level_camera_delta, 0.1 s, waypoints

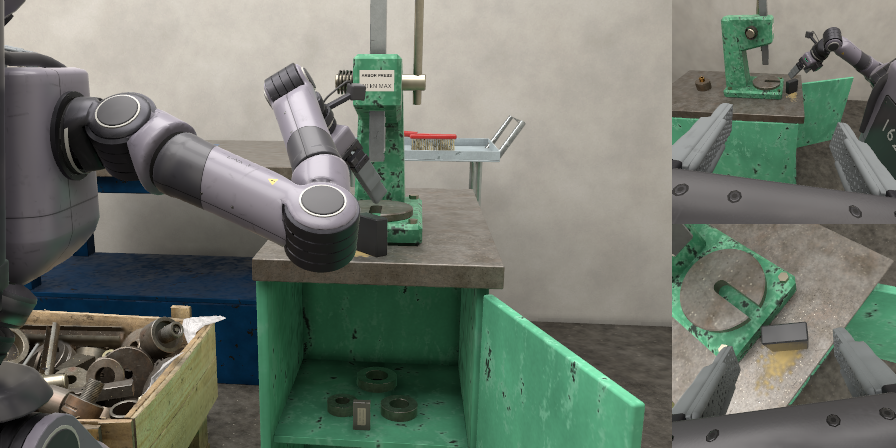R 32 203 1129, 48 77 42, 64 2 -77, 90. L -552 8 1241, 98 20 -7, -10 16 -98, 94. Camera 1121, 0 23 97, 100 0 0

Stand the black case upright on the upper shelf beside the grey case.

R517545518500500501500 L500500500
